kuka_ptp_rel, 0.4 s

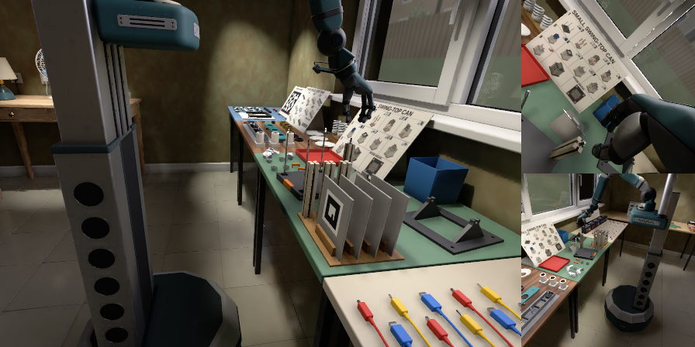R joints 1 52 108 -19 -9, 621 5 961, 2 -9 -100, 99 11 1, 33, tips 15 23 125, 24 70 125, 6 70 126. Torso joints 829. Base. Camera 167 -769 1095, 19 91 -36, 98 -19 5

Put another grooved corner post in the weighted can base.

PTP_REL {A1 5.50, A2 -9.14, A3 9.21, A4 -0.91, A5 -6.37}
